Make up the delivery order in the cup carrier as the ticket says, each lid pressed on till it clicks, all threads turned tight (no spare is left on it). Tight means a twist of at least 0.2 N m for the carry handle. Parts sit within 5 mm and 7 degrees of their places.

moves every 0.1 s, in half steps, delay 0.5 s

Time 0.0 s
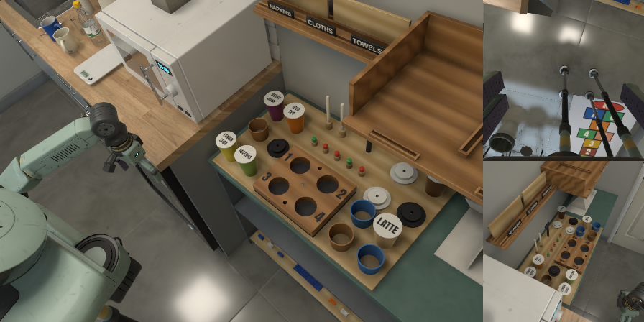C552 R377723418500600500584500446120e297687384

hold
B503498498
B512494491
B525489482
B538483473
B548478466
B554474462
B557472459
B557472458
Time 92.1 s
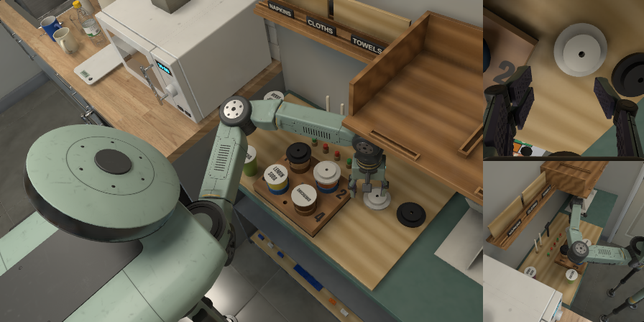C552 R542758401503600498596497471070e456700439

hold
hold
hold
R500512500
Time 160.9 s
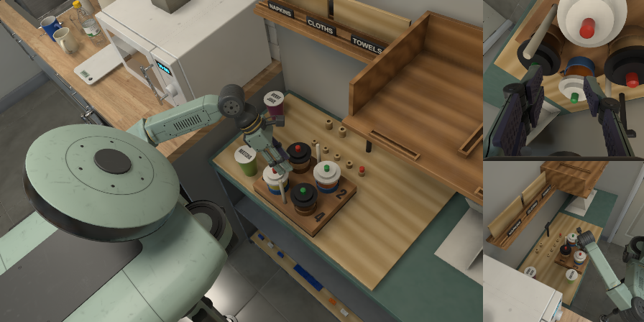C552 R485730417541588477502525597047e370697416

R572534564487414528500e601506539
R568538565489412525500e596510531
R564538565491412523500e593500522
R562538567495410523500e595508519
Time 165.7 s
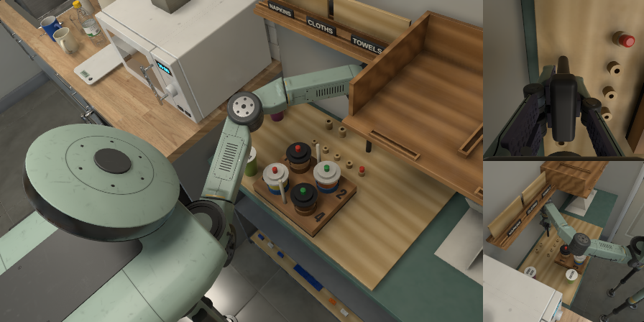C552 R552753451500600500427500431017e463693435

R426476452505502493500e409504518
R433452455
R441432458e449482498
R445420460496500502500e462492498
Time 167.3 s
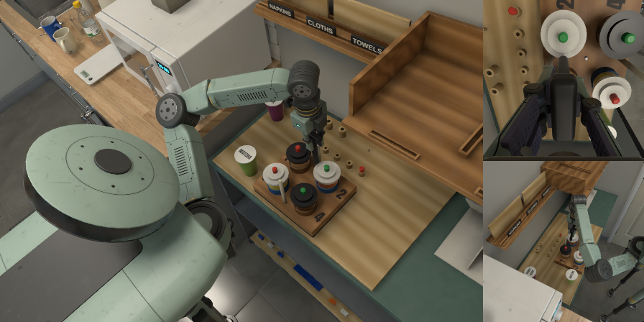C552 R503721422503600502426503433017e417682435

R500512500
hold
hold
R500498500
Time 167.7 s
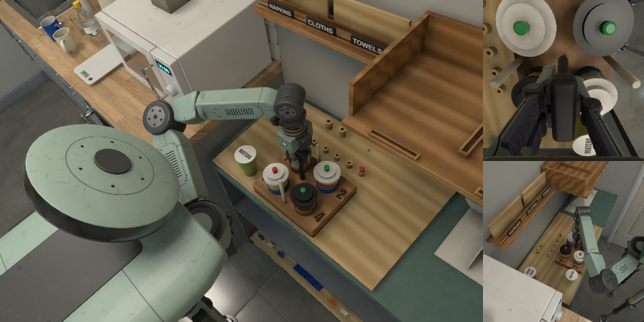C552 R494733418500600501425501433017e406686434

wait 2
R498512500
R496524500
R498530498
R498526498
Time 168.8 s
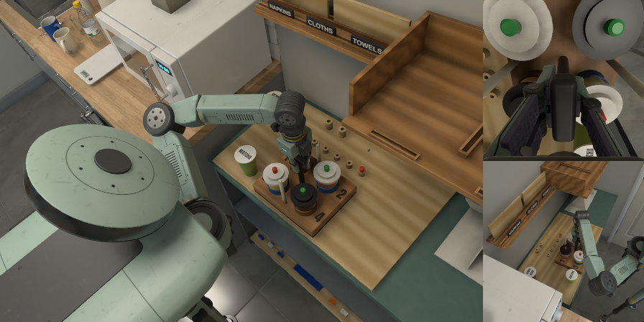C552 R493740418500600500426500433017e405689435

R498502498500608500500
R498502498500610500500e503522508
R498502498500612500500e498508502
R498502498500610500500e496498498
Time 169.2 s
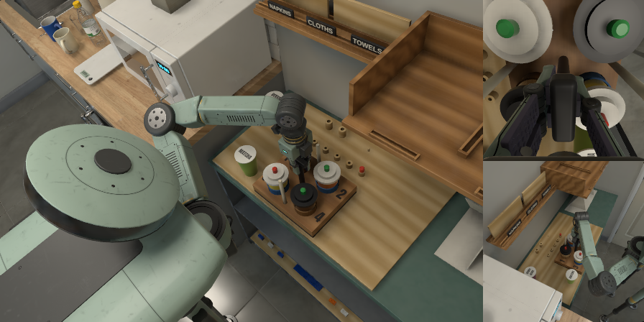C552 R494741418500600500426500433017e405690435

R498502498500612500500e498508502
R496502498500610500500e496500498
R496502498500612500500e494496497
R496502498500610500500e496500498
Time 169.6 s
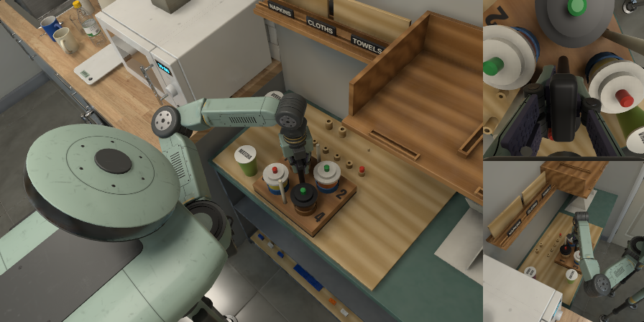C552 R494741418500600500400500495017e407697438

R496502498500612500500e498504500
R496502498500610500500e498504500
R496502498500610500500e496500498
R496502500500610500500e498506500
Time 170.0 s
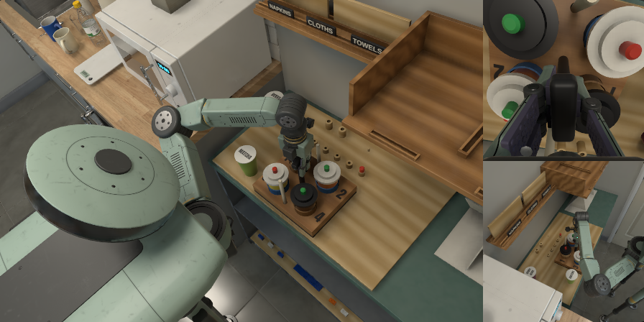C552 R494741418500600500425500566017e407697438

R496502500500610500500e496504500
R496502500500610502500e498506502
R496502500500612502500e496496498
R496502500500612502500e496502500
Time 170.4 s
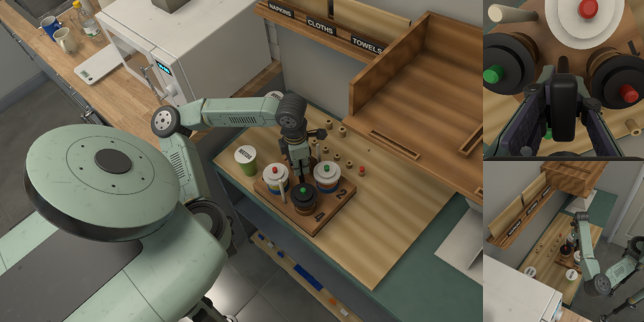C552 R494741418500600500494500600017e407697438

R496502502500610502500e496496498
R496502502500610502500e500506502
R496502502502610502500e496496498
R496502502502602502540e500504502
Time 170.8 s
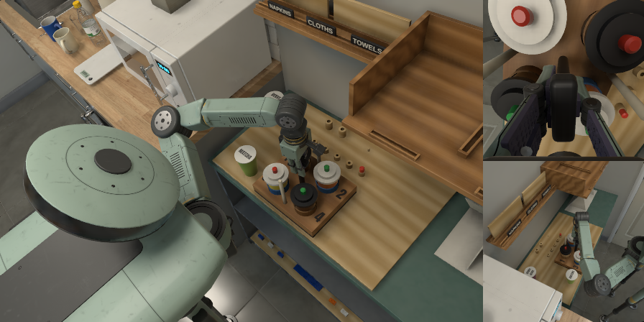C552 R494741418501600500565500576017e407698438

R496502502502566502540
R498502500500528500540
R500500500500506500540
R500498500500500500537
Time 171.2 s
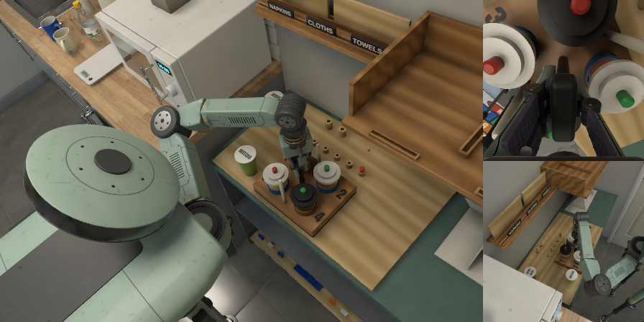C552 R494742418501600500600499507017e407698438

hold
R500500500
hold
hold
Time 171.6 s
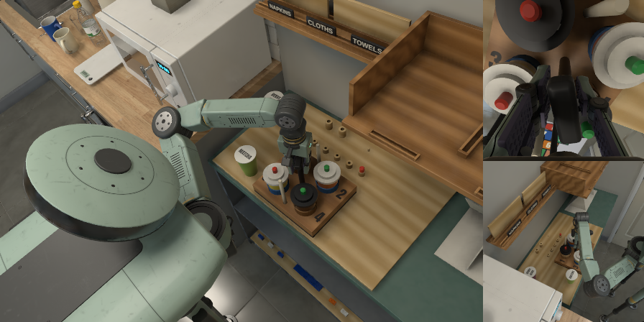C552 R493742418500600500591500459033e407699439

hold
R500496500
R500476500
R500456500
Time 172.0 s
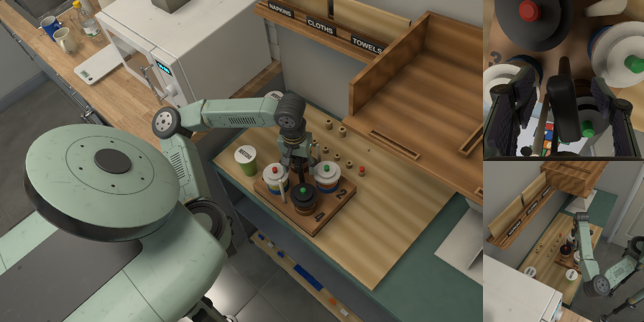C552 R493742418500600500591500459068e407699439

R500464500
hold
R500500500
R500500500
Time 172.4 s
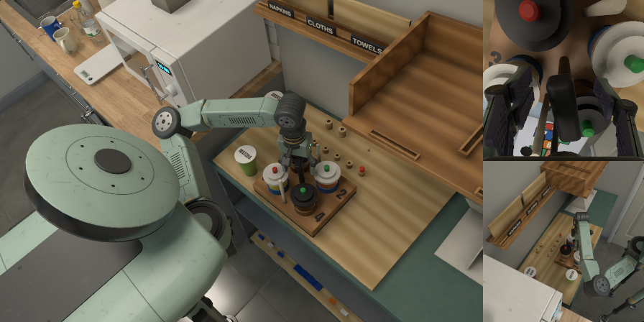C552 R493741418500600500591500459070e407699439

R498500498
R483500492
R468500485e466496488
R454500481e453486477
R448500484e440476467
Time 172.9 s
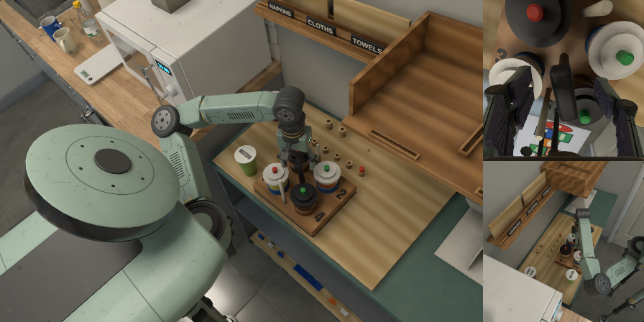C552 R493735418500600500591500459070e408696438

R445500498e438490469
R445500516e443508474
R456500537e456518483
R474500551e468500482
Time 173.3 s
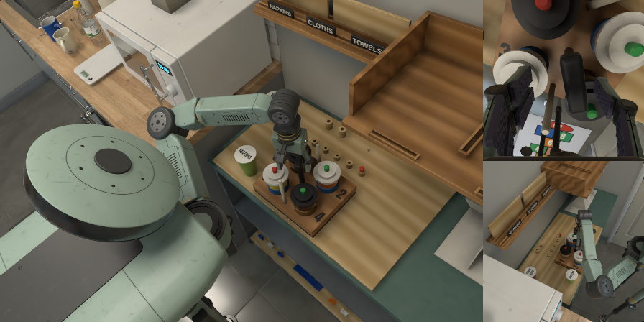C552 R489735416500600500591500459070e405696437

R496500555e488480485
R516500555e512476497
R537500542
R551500526502500500500
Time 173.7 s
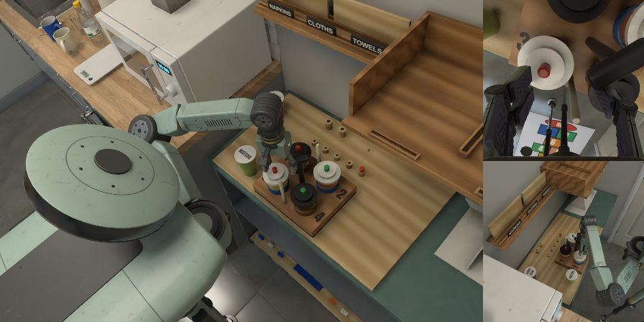C552 R478735417501600500591499459070e392695431

R557500504
R553500484
R542500465
R529500450
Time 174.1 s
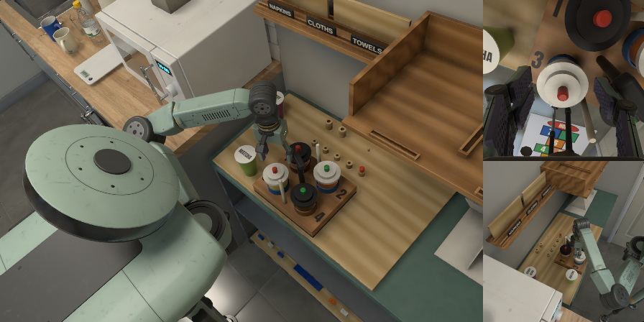C552 R478735428500600499591500459070e389693429

R506500445
R486500443
R465500456
R452500471e454504481
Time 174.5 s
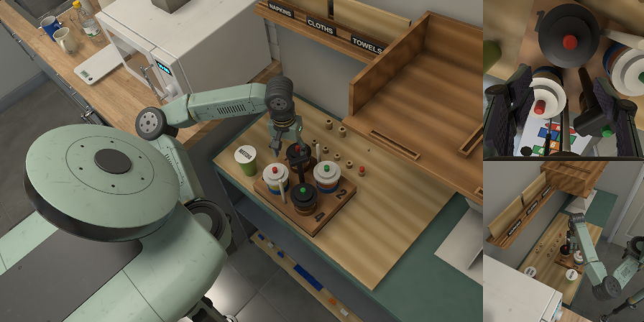C552 R489735427500600500591500459070e399691433

R443500494
R445500514
R455500533
R469500548
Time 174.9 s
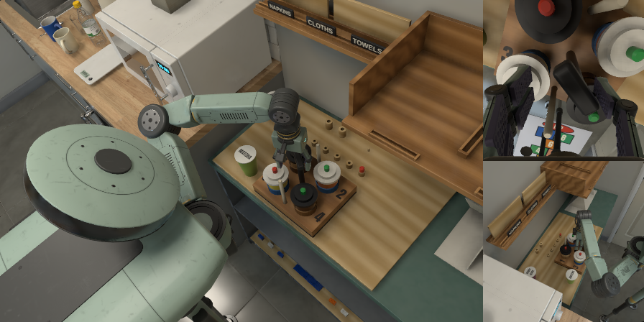C552 R489735417500600501591500459070e402688433

R494500555
R514500555
R535500546
R548500531
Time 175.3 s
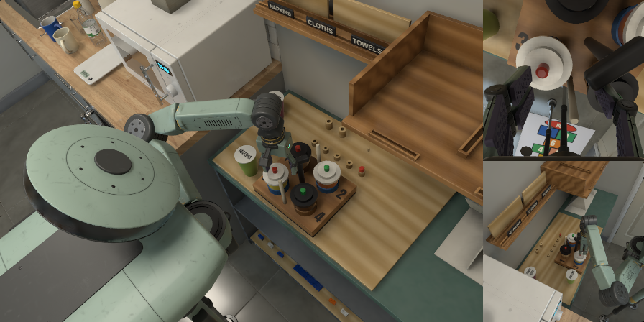C552 R478735416501600501591499459070e391691429

R555500508e552480518
R555500488
R545500467
R531500452
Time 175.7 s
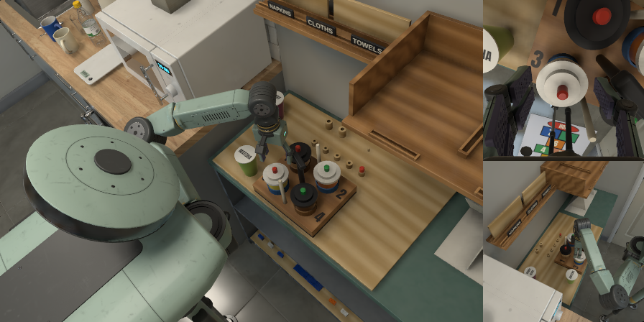C552 R478735427500600500591500459070e389694429

R510500445
R490498445
R467500453
R452500467
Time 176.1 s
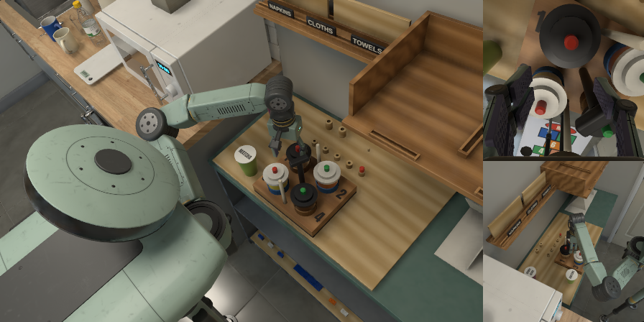C552 R489735428500600500591500459070e399691433

R445500490
R445500512
R453500531e454520483
R467500546e466516488
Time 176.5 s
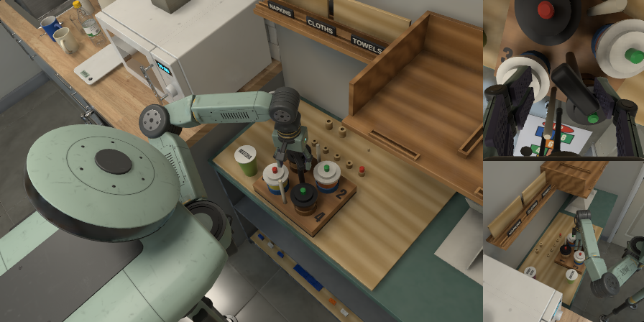C552 R490735417500600501591500459070e402689433

R488500556e490510497
R510500555e509504507
R531500547
R546500533
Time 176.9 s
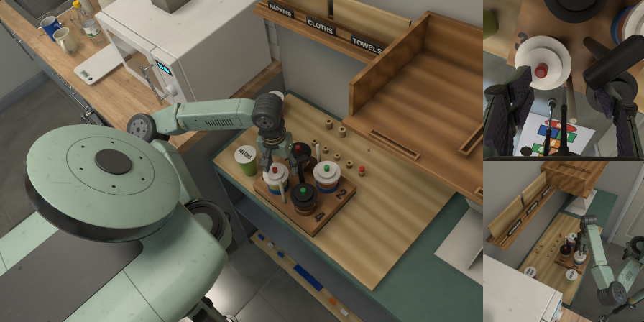C552 R479735416501600501591499459070e392692430

R555500510
R557500492
R547500471
R535500454
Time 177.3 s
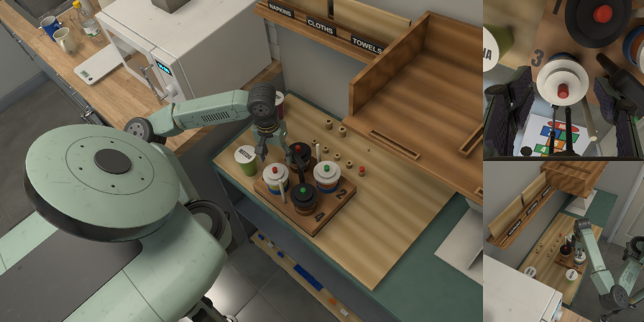C552 R478735427500600500591500459070e389695429

R512500446
R492500445
R470500451
R456500465
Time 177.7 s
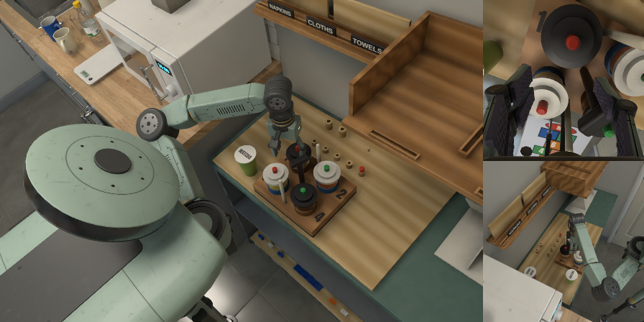C552 R488735428500600500591500459070e399692433

R446500488
R446500500e445514478
R464500488
R492500469
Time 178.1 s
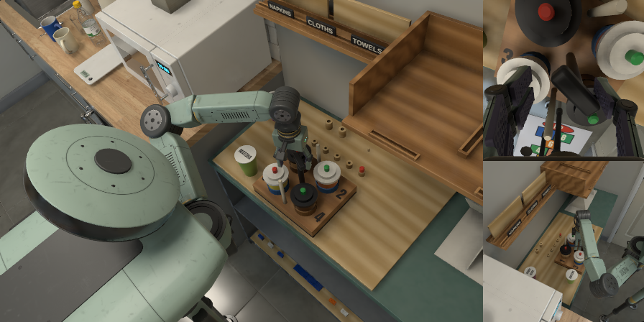C552 R490735417500600501591500459070e403690434

R537500472e546488519
R570500494e578490533
R574500528
R556500550
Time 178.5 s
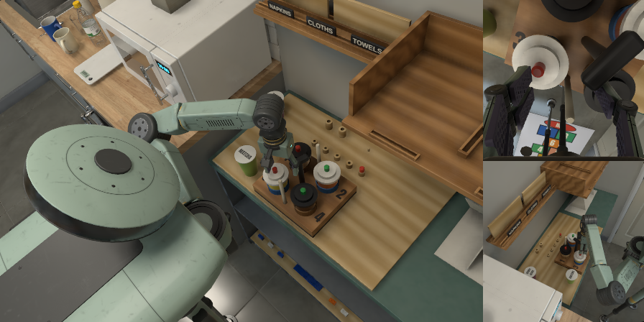C552 R480735415501600501591499459070e393692431

R531500543
hold
R500500504
hold
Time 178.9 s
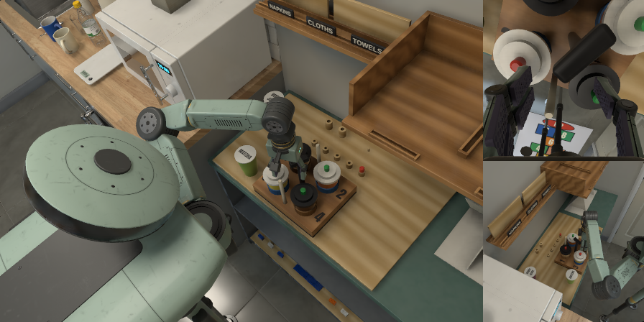C552 R488735411500600500591500459070e400690433

hold
hold
R500500500500456500500
R500500500500412500500
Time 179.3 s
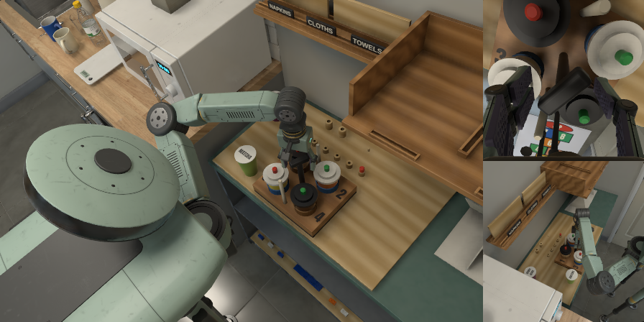C552 R494735418500600500591500459070e407691436

R500498500500392500500e492474487
R500498500500400500500e498494496
R500500500500434500500
R500500500500474500500
R500500500
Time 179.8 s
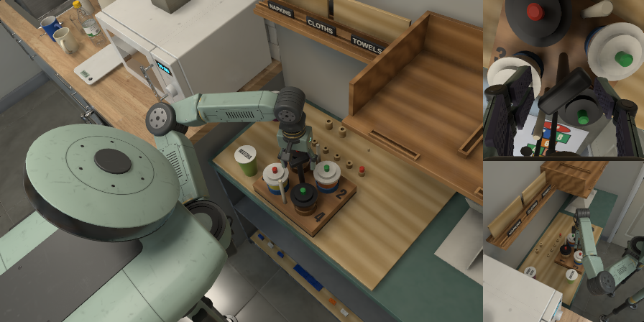C552 R494735418500600500595500469070e406689435

R500500500500500498480
hold
R500500500500500500500
hold
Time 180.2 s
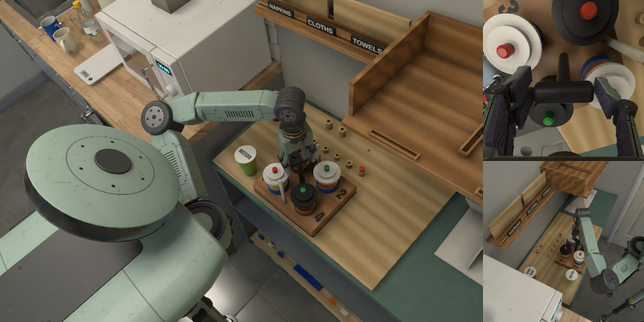C552 R494735418500600500594500534070e405685433

hold
hold
hold
hold
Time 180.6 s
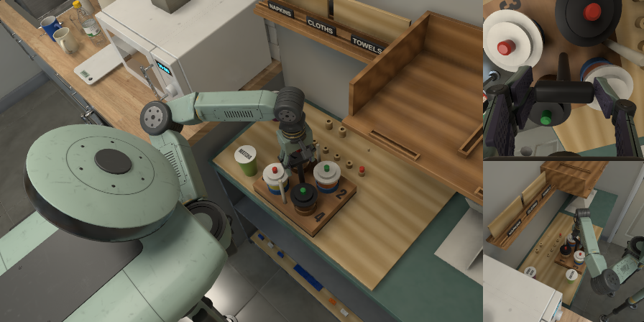C552 R494735418501600500593499536066e405685433

R500502500500508500500
R500502500500544500500
R500502500500582502500
R500502500500602502500
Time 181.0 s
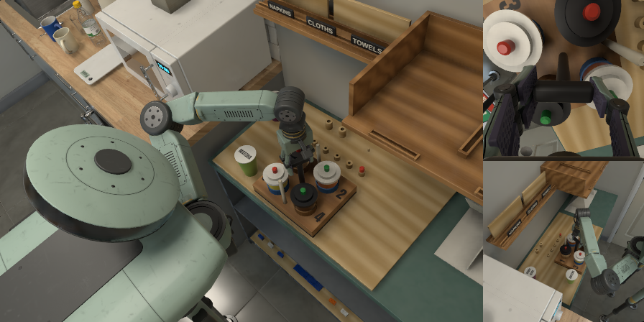C552 R494735418500600500593499536059e405685433

R498502500500606500500e510538517
R500502500500608502500e507518509
R500500500500604502500e502496500
R500500500500584502500e500498500
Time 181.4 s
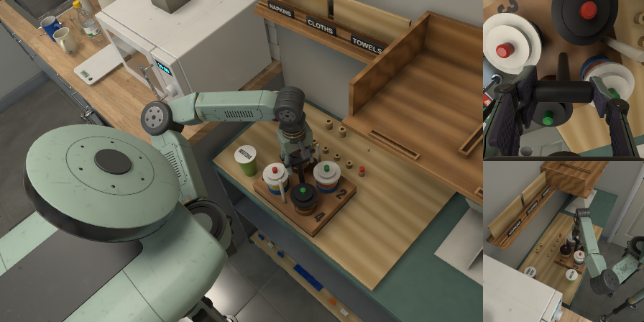C552 R494735418501600500597499525059e405687434

R500500500500558502500
R500500500500538502500
R500500498500528500500
hold
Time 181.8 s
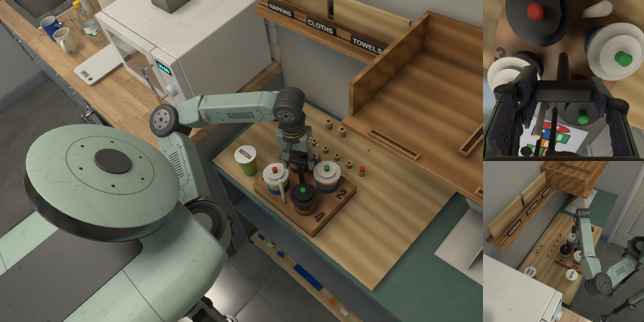C552 R494735418501600500588500453059e408695437

R500500500500516500510
hold
R500500500
hold
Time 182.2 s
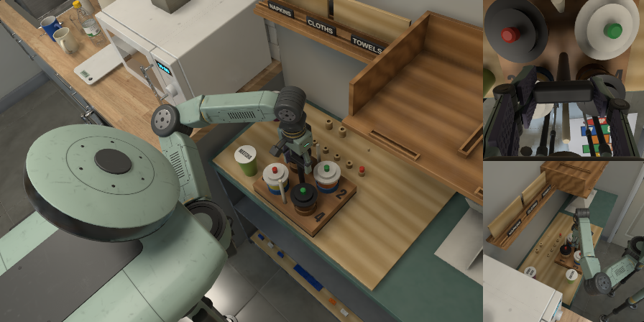C552 R494735418500600500562500421060e408695438

hold
hold
R500484500
R500466498e501478494
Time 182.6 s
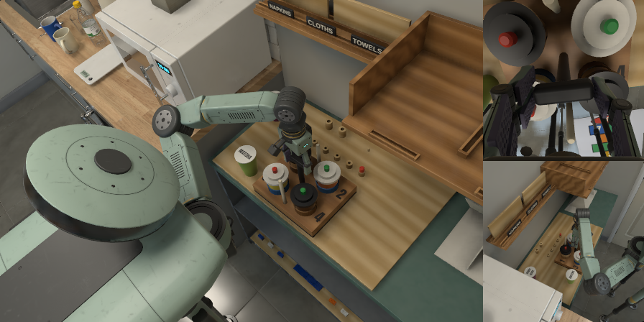C552 R494735418500600500556500417066e409697438

R495444494e501464488
R489430491
R480420484
R475418479
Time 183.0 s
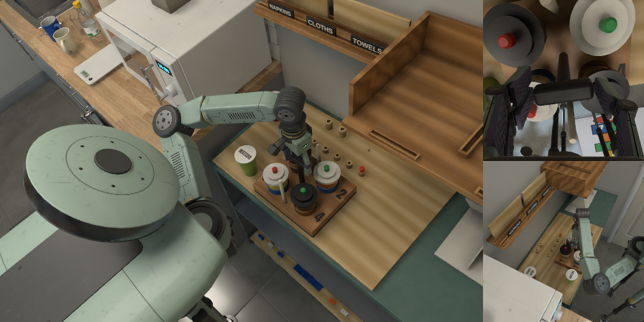C552 R494735418500600500554500416070e409697438

R478430480
R484452486
R493478493
hold
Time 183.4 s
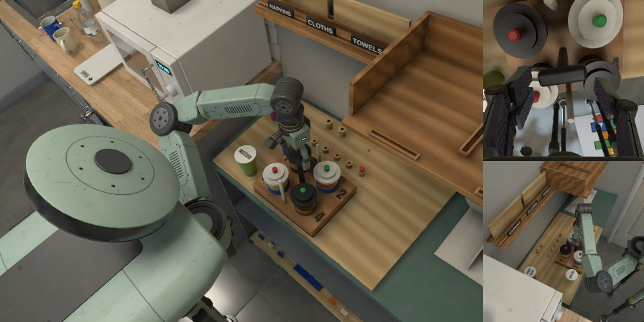C552 R493725417500600500554500416070e409691436

hold
hold
hold
hold
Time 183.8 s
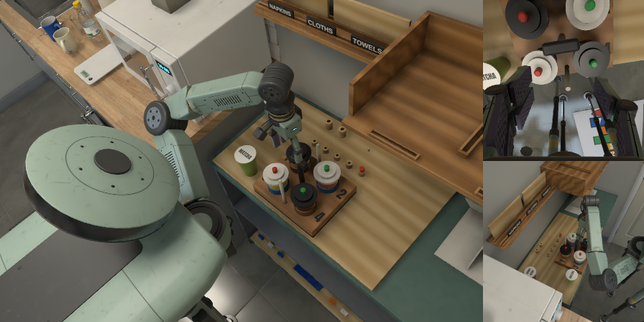C552 R488711413501600500554500416070e408685433

hold
hold
hold
hold
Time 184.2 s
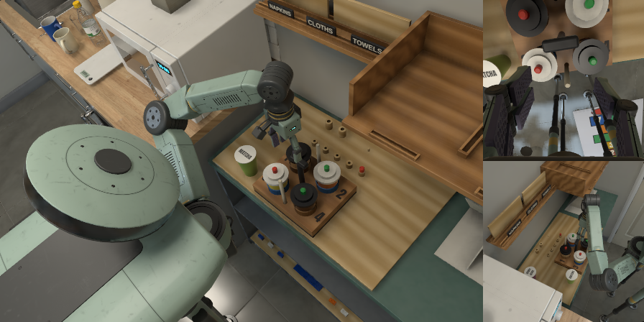C552 R488710413500600500554500416070e408685433

hold
hold
hold
hold
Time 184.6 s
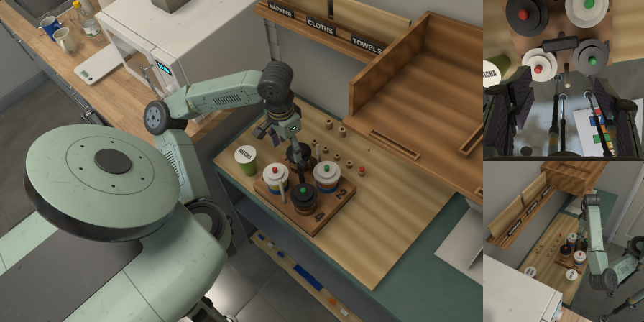C552 R488710413500600500554500416070e408685433

done
